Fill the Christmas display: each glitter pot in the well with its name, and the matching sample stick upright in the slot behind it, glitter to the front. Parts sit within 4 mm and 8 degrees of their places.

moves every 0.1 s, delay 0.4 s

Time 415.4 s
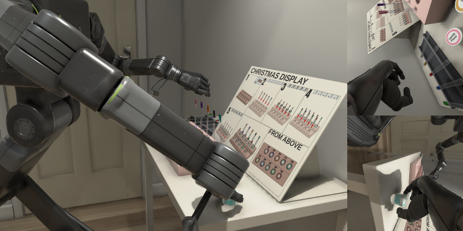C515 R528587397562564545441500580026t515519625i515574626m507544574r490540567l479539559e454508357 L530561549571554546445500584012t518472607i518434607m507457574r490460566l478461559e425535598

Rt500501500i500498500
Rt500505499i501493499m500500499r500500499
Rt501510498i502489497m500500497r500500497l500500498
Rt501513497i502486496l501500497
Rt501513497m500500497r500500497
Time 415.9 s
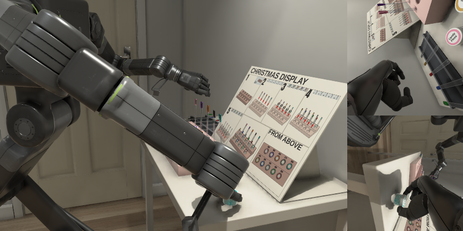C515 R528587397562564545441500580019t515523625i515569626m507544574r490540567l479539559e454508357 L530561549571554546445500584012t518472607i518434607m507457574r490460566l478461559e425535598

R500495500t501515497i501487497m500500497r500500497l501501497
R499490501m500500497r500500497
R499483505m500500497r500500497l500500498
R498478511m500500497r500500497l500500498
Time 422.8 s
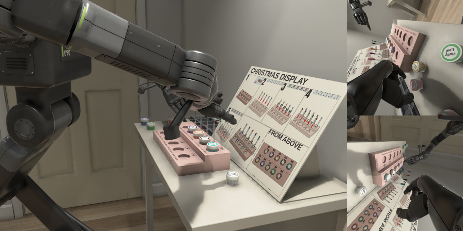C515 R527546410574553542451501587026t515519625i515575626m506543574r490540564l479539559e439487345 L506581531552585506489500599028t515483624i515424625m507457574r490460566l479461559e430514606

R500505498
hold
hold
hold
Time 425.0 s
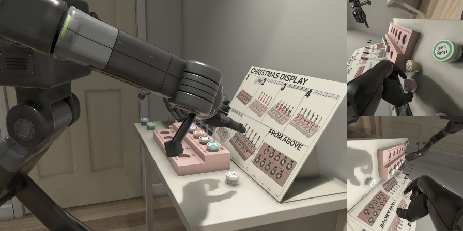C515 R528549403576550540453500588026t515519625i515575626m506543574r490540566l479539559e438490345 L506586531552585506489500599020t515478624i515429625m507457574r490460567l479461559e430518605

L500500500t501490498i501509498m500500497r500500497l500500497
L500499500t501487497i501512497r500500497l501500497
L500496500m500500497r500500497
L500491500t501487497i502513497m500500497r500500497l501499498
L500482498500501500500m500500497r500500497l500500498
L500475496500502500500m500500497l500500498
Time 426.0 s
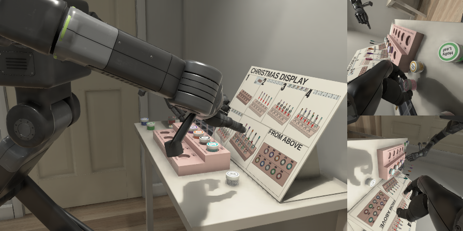C515 R528549403576550540453500588026t515519625i515575626m506543574r490540566l479539559e438490345 L506582531552585506490500599016t515475624i516432625m507457568r490460561l479460555e430516606

L496482456500506500500
L500489454500506500500m500499498r500499499l500499499
L504497457499506500500
L508503465499505500500
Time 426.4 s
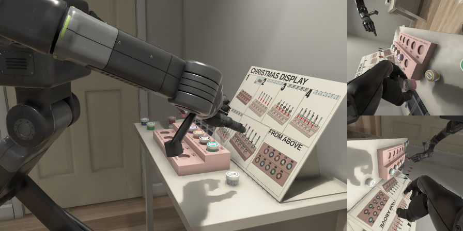C515 R528549403576550540453500588026t515519625i515575626m506543574r490540566l479539559e438490345 L505569521552585502496500600016t515475624i516432625m507457565r490460558l479460553e433515606

L508510477r499499499l500499499
L507514488500502500500
L503514496
L500510499
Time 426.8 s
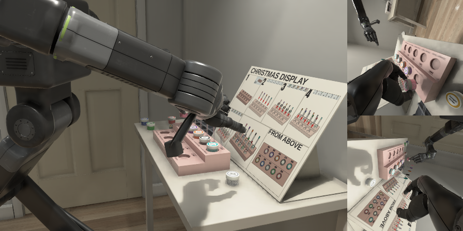C515 R529549403576550540453500588026t515519625i515575626m506543574r490540566l479539559e438490345 L506566502552585497505500600017t515475624i516432625m507456563r490459557l478459552e445535592

L499505501
hold
hold
L500499500
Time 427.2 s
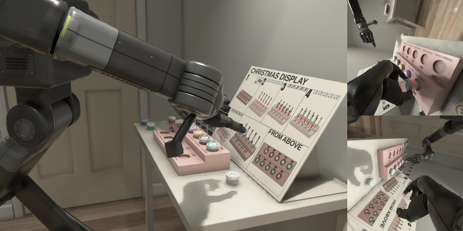C515 R529549403576550540453500588026t515519625i515575626m506543574r490540566l479539559e438490345 L508572498552585496507500600017t515475624i516432625m507456563r490458556l478458551e446539589

hold
L500500500
L499501501
L499502501
L499504501
L500505500
L500505500
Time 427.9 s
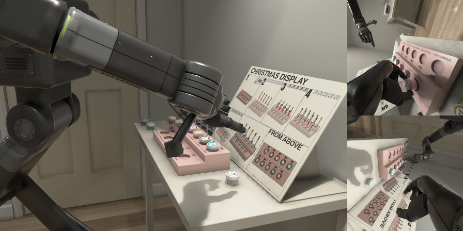C515 R529549403576550540453500588026t515519625i515575626m506543574r490540566l479539559e438490345 L508572498552585496507500600017t515475624i516432625m507456563r490458556l478458551e446540589

L500505500
L499505501
L499503501
L499501500
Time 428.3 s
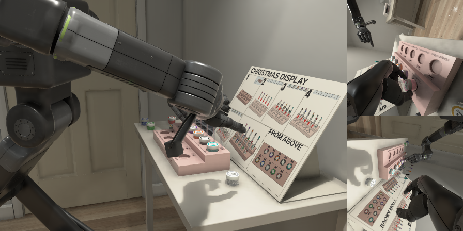C515 R528549403576550540453500588026t515519625i515575626m506543574r490540566l479539559e438490345 L508574499552585496507500600017t515475624i516432625m507456563r490458556l478458551e445540589

hold
L500499500
hold
hold
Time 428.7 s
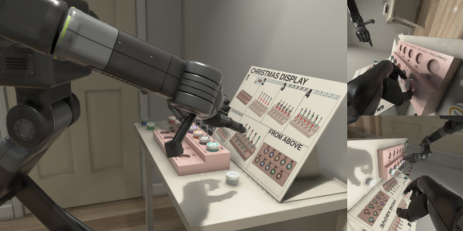C515 R528549403576550540453500588026t515519625i515575626m506543574r490540566l479539559e438490345 L508576499552585496507500600017t515475624i516432625m507456563r490458556l478458551e445541589

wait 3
Lt502489498i501511498r500499499
Lt501495499i501505499
Lt500501500i500499500r500501500
Lr500501501
Lt500501500i500498500
Lt500502500i500498500
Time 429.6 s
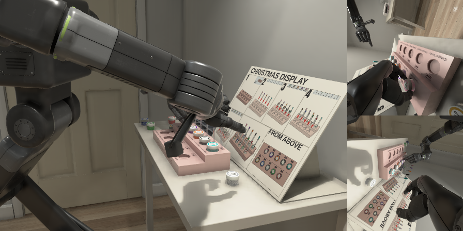C515 R528549403576550540453500588026t515519625i515575626m506543574r490540566l479539559e438490345 L508576499552585496507500600017t515476624i515432625m507456563r490458556l478458551e445541588

Lt500503500i500497500
Lt500503500
Lt500502500i500497500m500501503r500500502l500502502
Lm500501506r500502503l500501503
Lr500501506l500501504
L498497501m500500506r500501504l501501503
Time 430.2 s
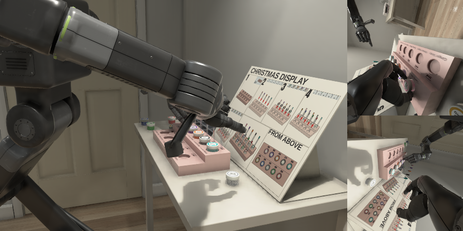C515 R528549403576550540453500588026t515519625i515575626m506543574r490540566l479539559e438490345 L508576499552585496507500600022t515479624i516429625m507456563r490458557l478458551e445541588

L497493501m500500506r500500503l501502504
L494488500r500500502l501501504
L492483499r500500502l501501504
L490483498r500500502l500500502
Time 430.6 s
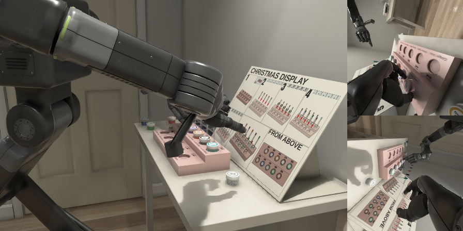C515 R528549403576550540453500588026t515519625i515575626m506543574r490540566l479539559e438490345 L508576499552585496507500600024t515480624i516426626m507457568r490460560l478459554e445541588

L491486499i499500500r500500502l500500501
L494492499r500500502
hold
L499499500
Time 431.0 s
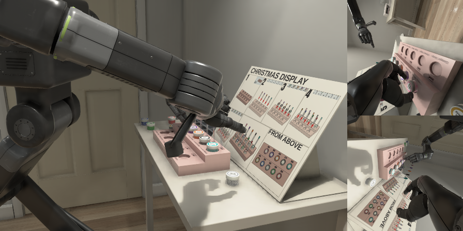C515 R529549403576550540453500588026t515519625i515575626m506543574r490540566l479539559e438490345 L506571498552585496507500600024t515480624i516426626m507457574r490460564l479461559e445539590

hold
hold
Lt500501500i500499500
Lt500505501i500494501
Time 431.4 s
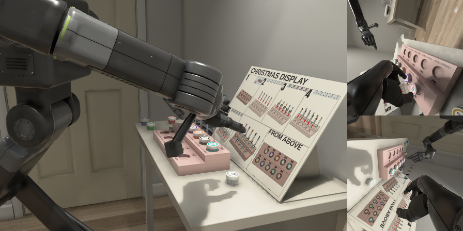C515 R528549403576550540453500588026t515519625i515575626m506543574r490540566l479539559e438490345 L503568498552585496507500600024t515480624i515426625m507457574r490460566l478461559e446538590

Lt500515502i500483501
Lt500525500i500474499
Lt500526498i500476497
Li501485497
Lt500509498
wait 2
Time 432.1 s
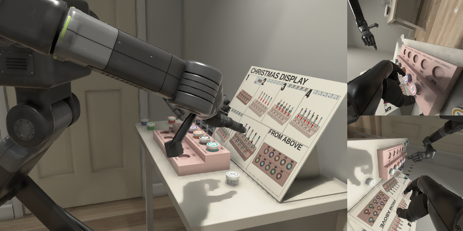C515 R528549403576550540453500588026t515519625i515575626m506543574r490540566l479539559e438490345 L503568498552585496507500600053t515499626i514405626m507457574r490460566l478461559e446538590

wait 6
Li500502501
L499496504500499500500t500495501i499512501
L497493508500499501500t500489501i499517498
L497490515500498503500t500489501i500514497
L498489522499497504500t500489499i500511489
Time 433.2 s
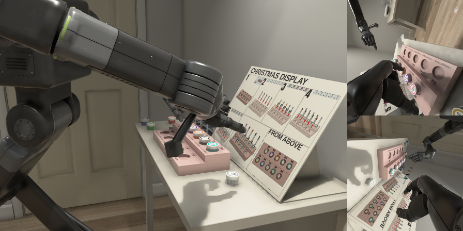C515 R528549403576550540453500588026t515519625i515575626m506543574r490540566l479539559e438490345 L503568498552585496507500600071t515512623i515395624m507457574r490460566l478461559e446538590

L502492529499496506500t500490494i501511484
L506497533499496508500t500488487i501511487
L512502535499495509500t501488484i502510493
L518507536498494509500t501490487i502510498
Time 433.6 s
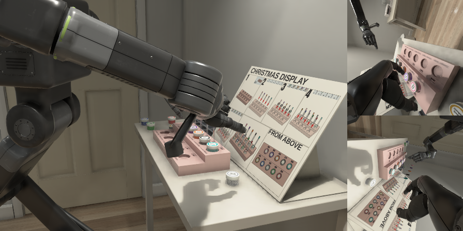C515 R529549403576550540453500588026t515519625i515575626m506543574r490540566l479539559e438490345 L503565502550587497505500600052t515501624i515412622m507457574r490460566l478461559e444533595

L523510535498494510500t501488493i501512500
L525511533499494510500t501490498i500505500
L528512530499494510500t501489499i500505500
L530513528499494509500t501492500i500503500
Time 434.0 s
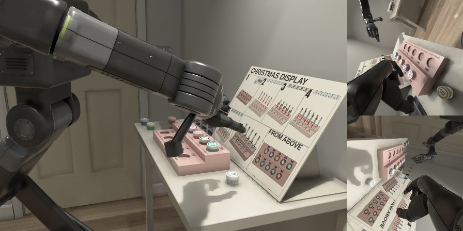C515 R528549403576550540453500588026t515519625i515575626m506543574r490540566l479539559e438490345 L506565516540592499498502600030t516486611i516426608m507457574r490460566l478461559e440523601

L531513527499494509500t501494500
L532513527499494510500t500503500
L532514525499494510500t500502499i501505498m500500498r500499498l501500498
L531515524499494509500t500499500i500501500m499500501r500499500l501500500
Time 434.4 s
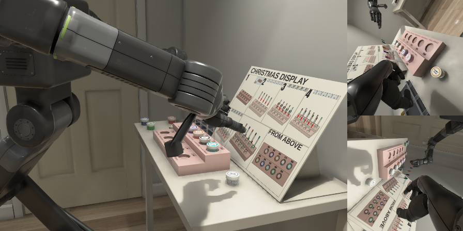C515 R528549403576550540453500588026t515519625i515575626m506543574r490540566l479539559e438490345 L516570529527596499489504599013t517474607i517435608m507457574r490460566l478461559e443524599

L530516522499494509500r500500501
L526517520499494508500t500499500r500500501l500500501
L519518514500495506500t500498500i500499500
L512517510500497504500
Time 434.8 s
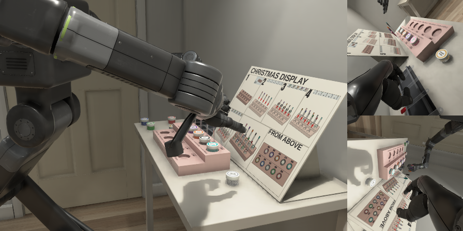C515 R529549403576550540453500588026t515519625i515575626m506543574r490540566l479539559e438490345 L527576539514599499481504598011t517473606i518438608m507457573r490460566l479461559e449528595

L506513505
L502508502
L500504500
L499501500501499500500
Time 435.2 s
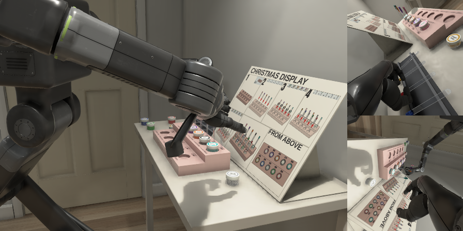C515 R529549403576550540453500588026t515519625i515575626m506543574r490540566l479539559e438490345 L538584547502600497472503596008t517470607i518438608m506457574r490460566l479461559e459533585

hold
L499498500500500500500
hold
hold
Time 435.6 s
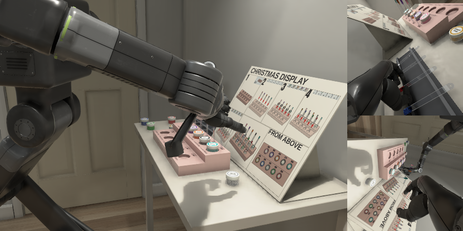C515 R529549403576550540453500588026t515519625i515575626m506543574r490540566l479539559e438490345 L540588548501600497472503596007t517469607i518438608m506457575r490460566l479461559e460534584

L499503500
L499507500
L498508500
L499505500
